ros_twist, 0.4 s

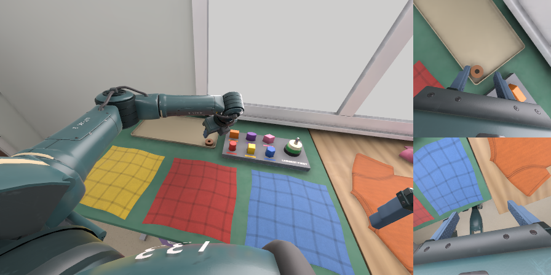R 328 -257 965, 0 0 -100, 0 -100 0, 110. L 566 215 848, 30 40 -86, 80 -60 0, 54. Base. Head 24 41. Camera 106 35 1254, 69 31 -66, 41 -91 0

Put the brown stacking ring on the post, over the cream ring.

right_twist: {linear: {x: 0.000, y: 0.000, z: 0.000}, angular: {x: 0.00, y: 0.00, z: 0.00}}
right_gripper: {position: 0.110}
left_twist: {linear: {x: 0.000, y: 0.031, z: -0.031}, angular: {x: 0.00, y: 0.00, z: 0.00}}
left_gripper: {position: 0.054}
cmd_vel: {linear: {x: 0.000, y: 0.000}, angular: {z: 0.000}}
head: {pan: 0.00, tilt: 0.00}
